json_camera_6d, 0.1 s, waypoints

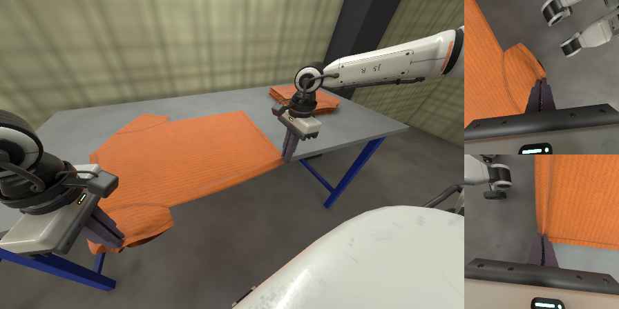R 190 8 545, 0 75 66, -32 -63 71, 4. L -250 182 330, -1 75 66, 11 65 -75, 3. Base. Head -31 41. Camera 1193, 0 -75 -66
{"right": {"position": [0.190, 0.008, 0.545], "rotation": [-0.948, 0.211, -0.238, -0.318, -0.625, 0.713], "gripper": 0.004}, "left": {"position": [-0.250, 0.182, 0.330], "rotation": [0.993, -0.072, 0.090, 0.115, 0.653, -0.749], "gripper": 0.003}, "base": [0.000, 0.000, 0.000], "head": [-0.543, 0.720]}

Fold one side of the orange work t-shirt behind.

{"right": {"position": [0.198, 0.022, 0.529], "rotation": [-0.948, 0.211, -0.239, -0.319, -0.627, 0.711], "gripper": 0.005}, "left": {"position": [-0.243, 0.196, 0.312], "rotation": [0.993, -0.076, 0.090, 0.118, 0.657, -0.745], "gripper": 0.004}, "base": [0.000, 0.000, 0.000], "head": [-0.543, 0.720]}
